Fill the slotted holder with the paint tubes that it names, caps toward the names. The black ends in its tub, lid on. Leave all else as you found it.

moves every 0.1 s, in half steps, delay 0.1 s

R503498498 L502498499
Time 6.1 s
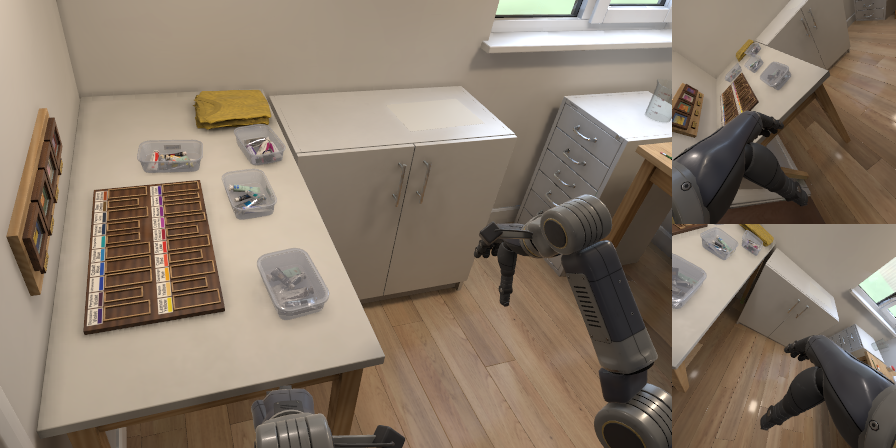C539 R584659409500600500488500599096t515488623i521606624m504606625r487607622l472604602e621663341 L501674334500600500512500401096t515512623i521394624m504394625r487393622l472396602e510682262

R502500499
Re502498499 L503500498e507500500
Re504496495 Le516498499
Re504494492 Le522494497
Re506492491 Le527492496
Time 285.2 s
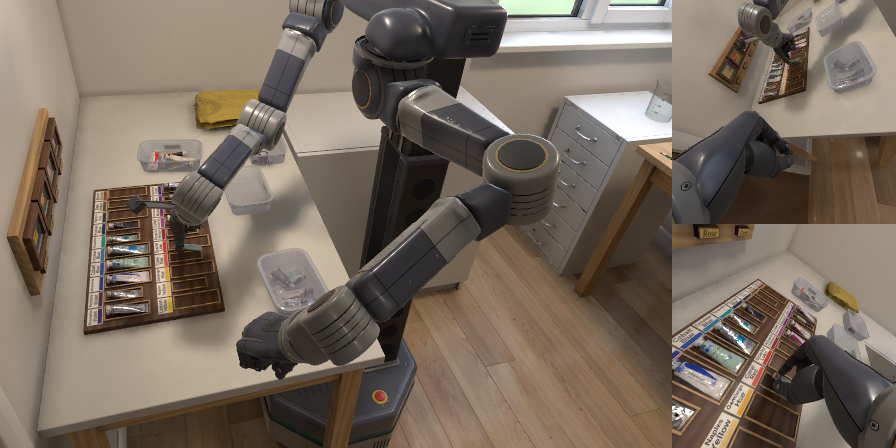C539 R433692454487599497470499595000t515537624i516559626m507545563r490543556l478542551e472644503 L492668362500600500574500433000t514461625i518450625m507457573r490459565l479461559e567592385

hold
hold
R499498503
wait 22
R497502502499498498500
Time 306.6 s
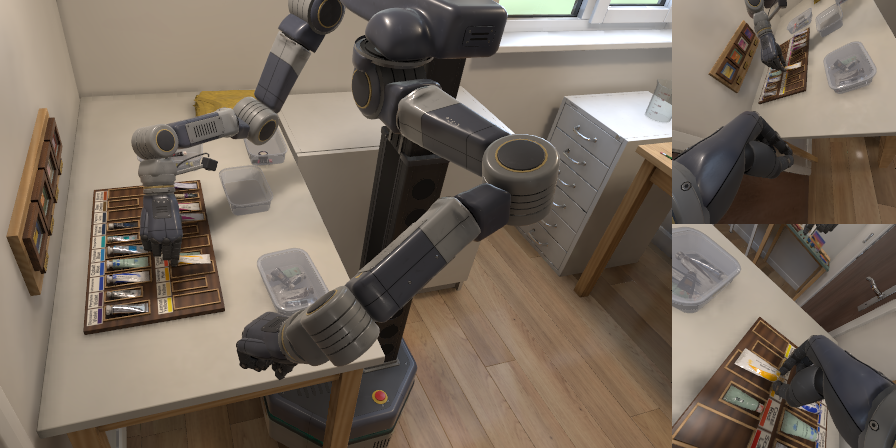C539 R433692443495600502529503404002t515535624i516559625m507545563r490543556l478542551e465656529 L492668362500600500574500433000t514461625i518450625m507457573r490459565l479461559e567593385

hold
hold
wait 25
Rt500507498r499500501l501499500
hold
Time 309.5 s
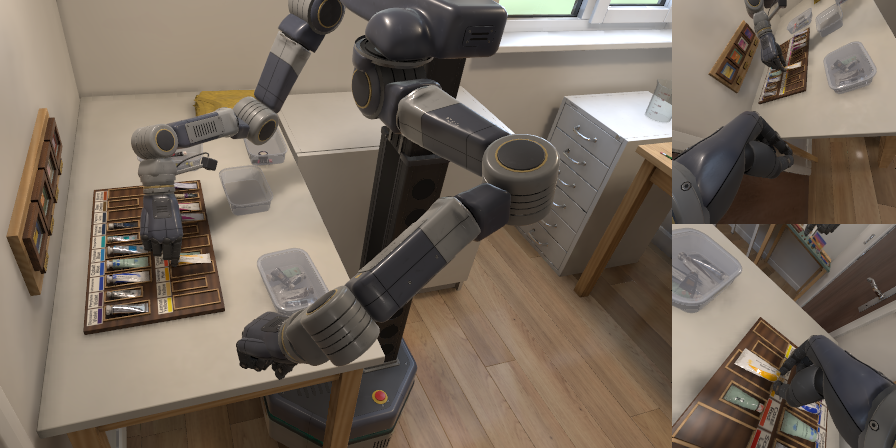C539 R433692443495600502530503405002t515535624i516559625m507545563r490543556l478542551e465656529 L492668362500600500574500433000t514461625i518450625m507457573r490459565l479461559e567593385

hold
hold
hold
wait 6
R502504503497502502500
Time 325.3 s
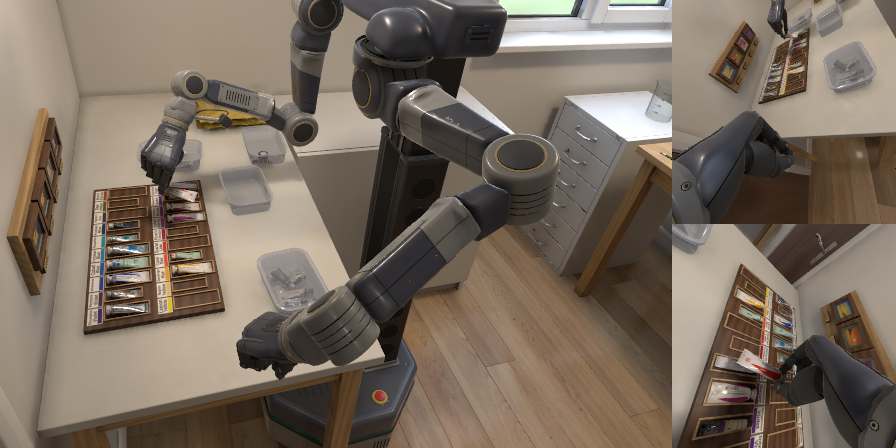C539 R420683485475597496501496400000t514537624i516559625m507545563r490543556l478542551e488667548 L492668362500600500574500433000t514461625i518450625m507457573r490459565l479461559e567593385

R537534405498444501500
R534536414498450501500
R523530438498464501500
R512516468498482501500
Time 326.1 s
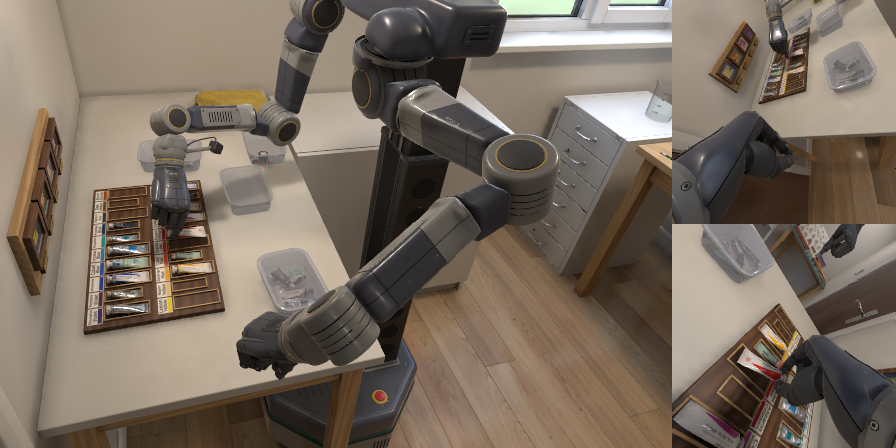C539 R427692464477596486540496409001t515536624i516559625m507545563r490543556l478542551e478664544 L492668362500600500574500433000t514461625i518450625m507457573r490459565l479461559e567593385

Ri501493498m500500501
Rt501507498r500500501
hold
hold
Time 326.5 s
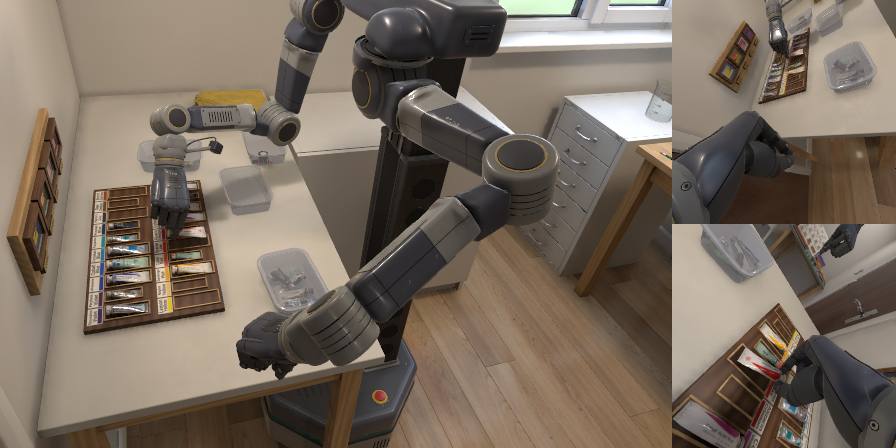C539 R427692464477596486540496408002t515536624i516559625m507545563r490543557l478542551e478664544 L492668362500600500574500433000t514461625i518450625m507457573r490459565l479461559e567593385

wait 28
Rt500506499
hold
hold
hold
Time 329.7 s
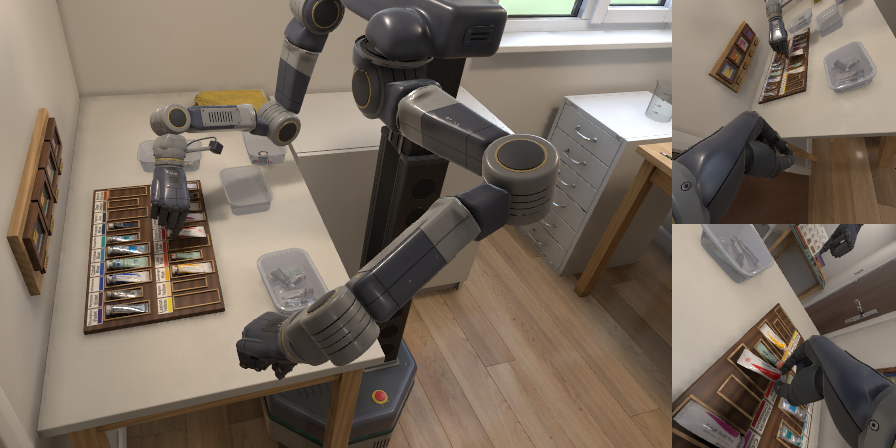C539 R427692464477596486540496408002t514535624i516559625m507545563r490543557l478542551e478664544 L492668362500600500574500433000t514461625i518450625m507457573r490459565l479461559e567593385

hold
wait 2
R501502502499506498500
R501508504495512496500
R501520504495514496500
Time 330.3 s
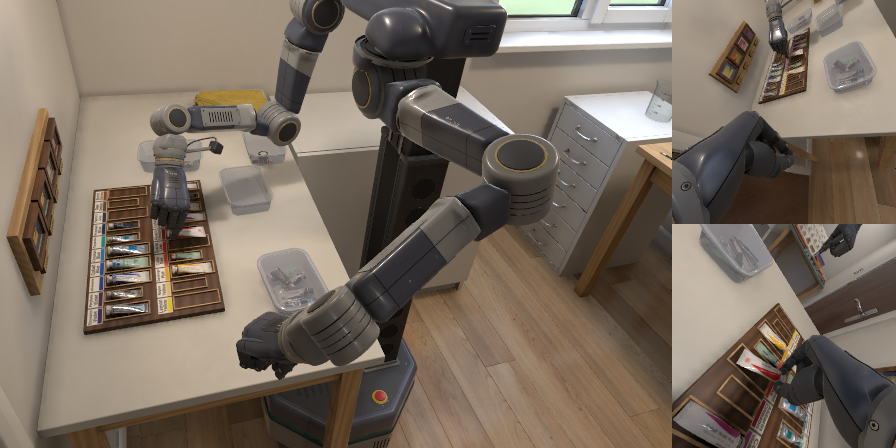C539 R427692464478596486539496408002t514535625i516559625m507545563r490543557l478542551e479664544 L492668362500600500574500433000t514461625i518450625m507457573r490459565l479461559e567593385

R501526504495514496500
R502522503
R501514502
hold
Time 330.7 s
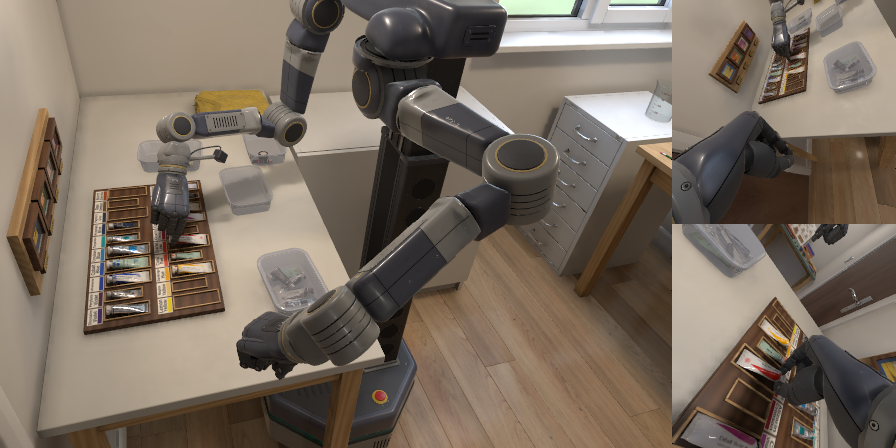C539 R427697464479597485530492405002t514535625i516559625m507545563r490543557l478542551e483666545 L492668362500600500574500433000t514461625i518450625m507457573r490459565l479461559e567593385

Rt501506498i501495498
Rt500502499i500498499
Rt500499500i500501500
Rt500498500i500502500
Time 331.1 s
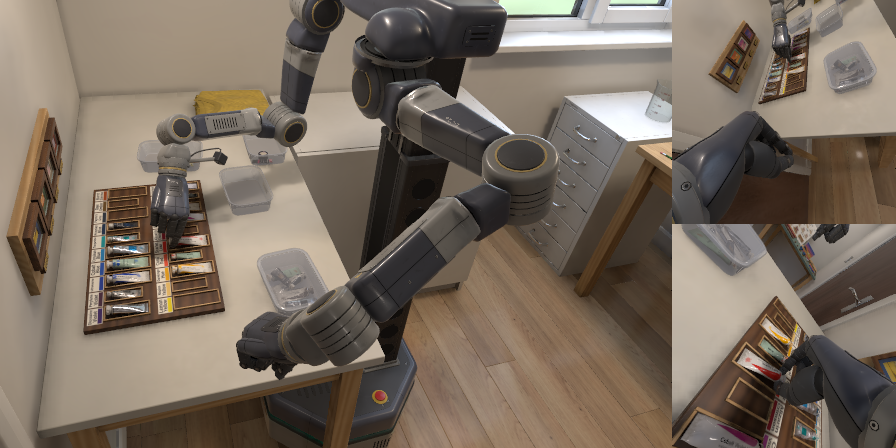C539 R427698464479597485530492405003t514535624i516560625m507545563r490543557l478542551e483666545 L492668362500600500574500433000t514461625i518450625m507457573r490459565l479461559e567593385

Rt500497500i500503500
Rt500496500i499504500
Rt500494500i499506500m500501503r500500503l501498502
Rt501495500i500503500m500498507r500500504l501497503
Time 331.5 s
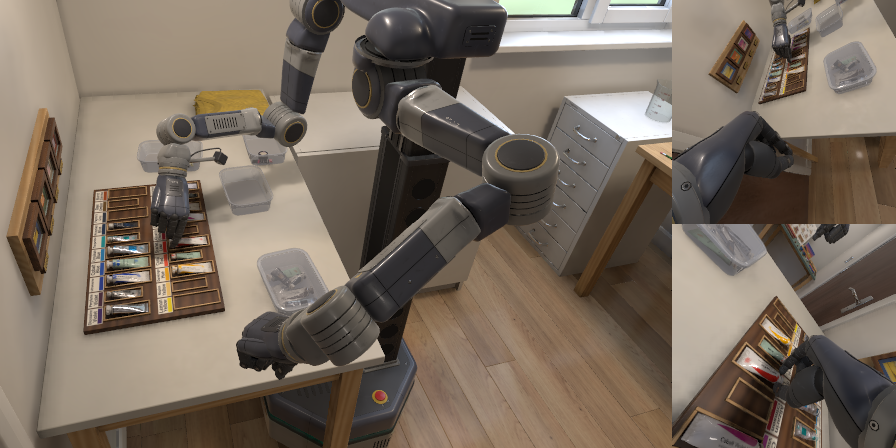C539 R427698464479597485530492405009t514531624i515564625m507545564r490543557l478542551e483666545 L492668362500600500574500433000t514461625i518450625m507457573r490459565l479461559e567593385

Rt501497500i500501500m500499504r500499504l500499504
Rm500498505r500500504l500499503
Rm500499504r500497504
Rr500498504l500500502
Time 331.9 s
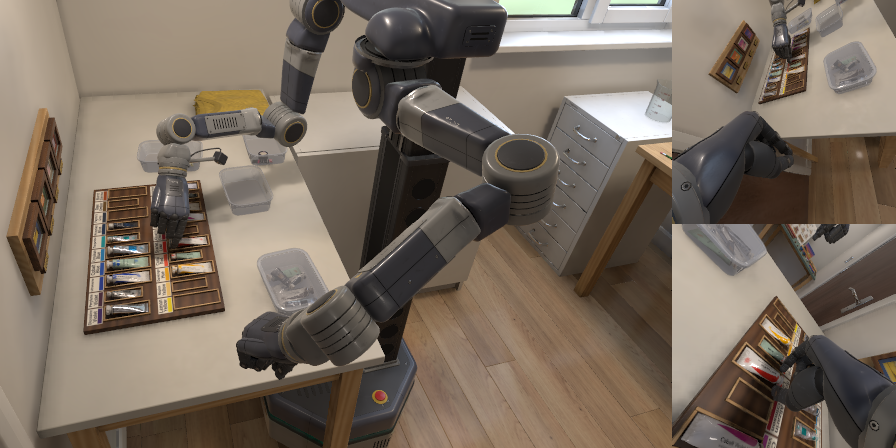C539 R427698464479597485530492405013t515527624i515566625m507543569r490542562l478540555e483666545 L492668362500600500574500433000t514461625i518450625m507457573r490459565l479461559e567593385

Rl500500502
Rm500501502r500500502
Rl501500502
hold
Rl501500502
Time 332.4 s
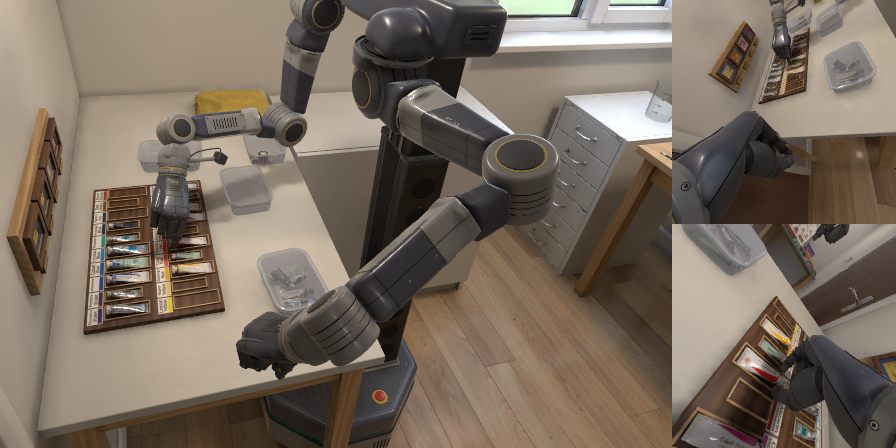C539 R427698464479597485530492405013t515527624i515566625m507543574r490540566l479539559e483666545 L492668362500600500574500433000t514461625i518450625m507457573r490459565l479461559e567593385

Rl500500501
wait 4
R502488503t500502500
R501474504500502500500t501507499i501495499m499500499r500500499l500500499
R496450512500508500500t500501500i500499500m499500500r500500499l501500500
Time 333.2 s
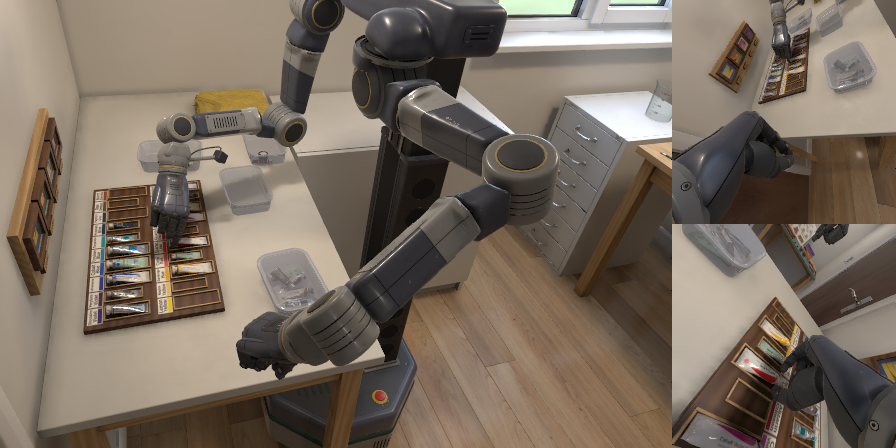C539 R427695464479597485530492405010t515529624i515565625m507543574r490540566l478539559e482665545 L492668362500600500574500433000t514461625i518450625m507457573r490459565l479461559e567593385

R492432527501514497500t500505499i500495499
R483442557502530496500t500498501i499501501r500500501
R473466586503546493500t500498500
R467486605503558491500
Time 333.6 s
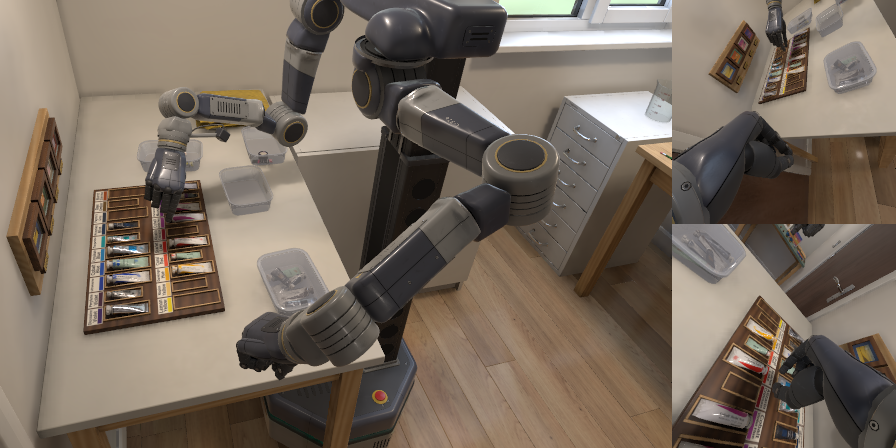C539 R423684476479597491508492401009t515530624i515564626m506543574r490540566l479539559e485666547 L492668362500600500574500433000t514461625i518450625m507457573r490459565l479461559e567593385

R464496614503562491500
R462500615502564492500
R462500615500564490500r500500499
R462500615500564490500
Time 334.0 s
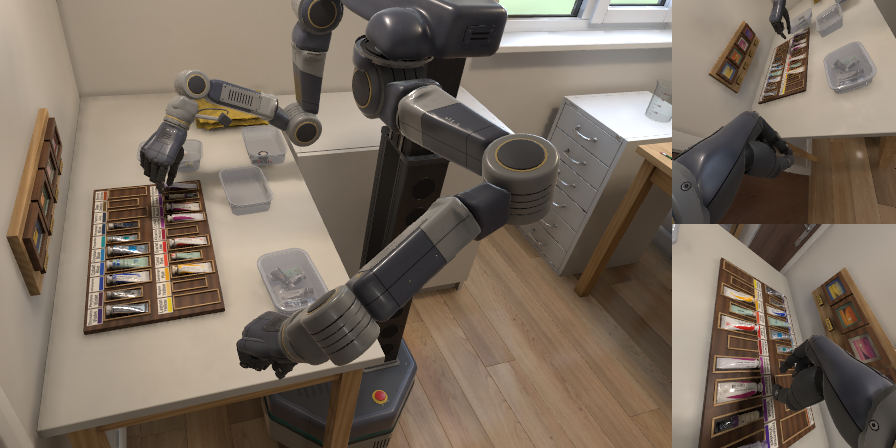C539 R415683501485599501460494408010t515529624i515565626m506543574r490540566l479539560e495667550 L492668362500600500574500433000t514461625i518450625m507457573r490459565l479461559e567593385

R462500615499562491500
R460500616497562492500
R461500618496564491500
R463500617496564491500
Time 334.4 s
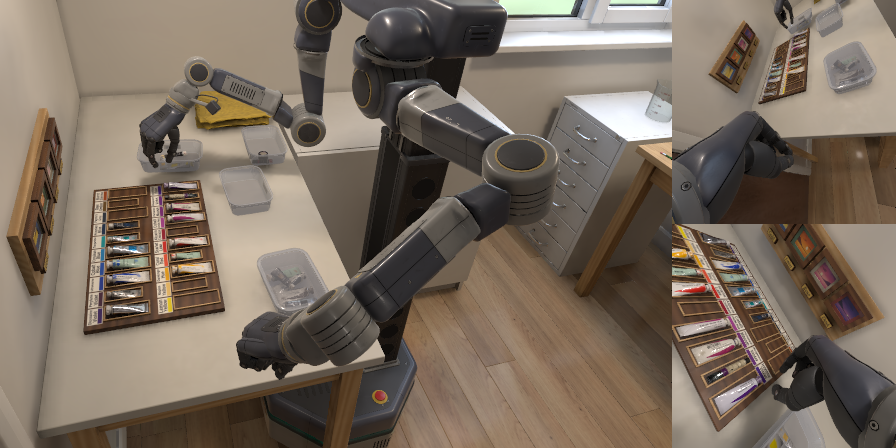C539 R407683526493600504422497438010t515529624i515565626m506543574r490540566l479539559e497667550 L492668362500600500574500433000t514461625i518450625m507457573r490459565l479461559e567593385

R463500617496562493500
R465508608494558494500
R470518595495550496500
R480518564498534497500
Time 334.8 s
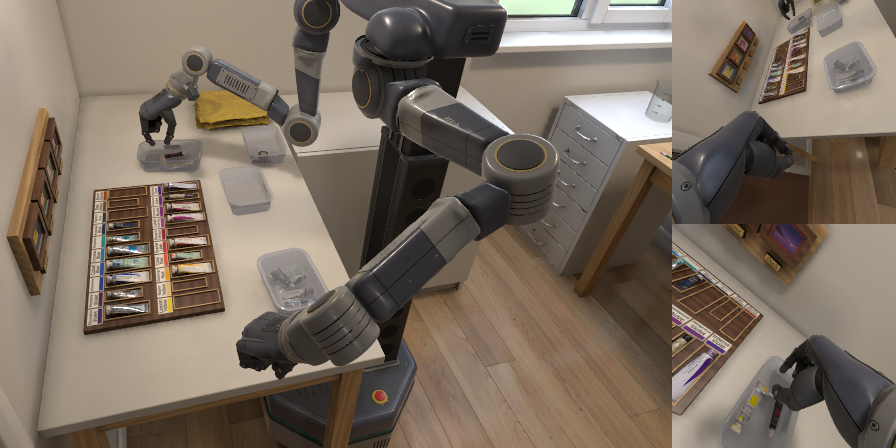C539 R399686549499600500403500477010t515529624i515565626m506543574r490540566l479539559e493667550 L492668362500600500574500433000t514461625i518450625m507457573r490459565l479461559e567593385

R492514534499518498500
R497506514
R501502504501502502500
hold
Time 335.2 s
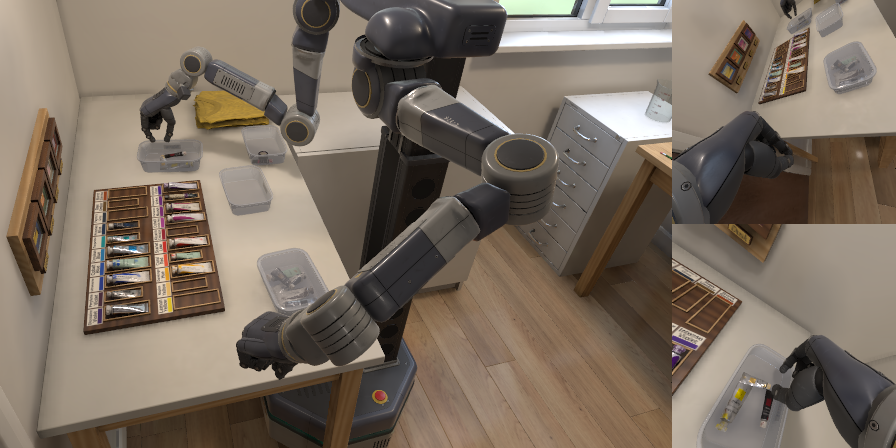C539 R398687554500600500401500485010t515529624i515565626m506543574r490540566l479539559e493667550 L492668362500600500574500433000t514461625i518450625m507457573r490459565l479461559e567593385

hold
hold
hold
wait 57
R501502502500494500500
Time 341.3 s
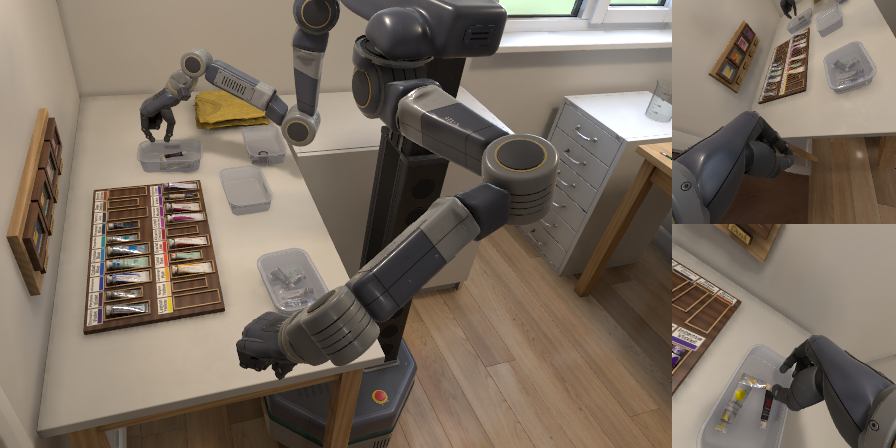C539 R398687554500600500401500485010t515529624i515565626m506543574r490540566l479539559e493667550 L492668362500600500574500433000t514461625i518450625m507457573r490459565l479461559e567593385

R502506499500486500500
R503518498497480499500
R503532501497480499500
R503544501500486500500
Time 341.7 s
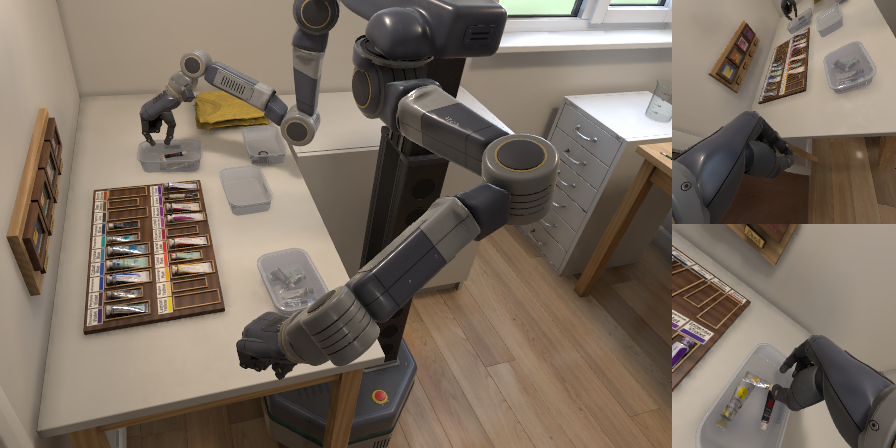C539 R398690553500600500403500474010t515529624i515565626m506543574r490540566l479539559e493667550 L492668362500600500574500433000t514461625i518450625m507457573r490459565l479461559e567593385

R503548501
R503544501
R501536502
R501522502
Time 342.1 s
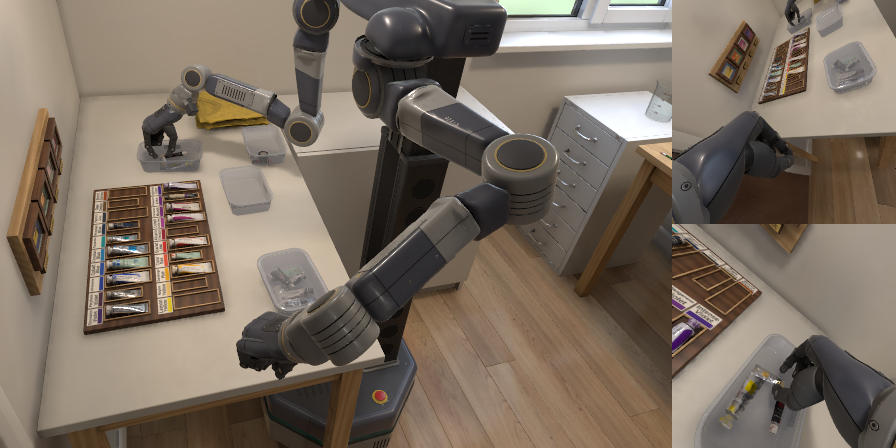C539 R398701553500600500405500470010t515529624i515565626m506543574r490540566l479539559e496667550 L492668362500600500574500433000t514461625i518450625m507457573r490459565l479461559e567593385

R501512502
hold
Ri500501500
Rt500503500i500495500
Rt500504500
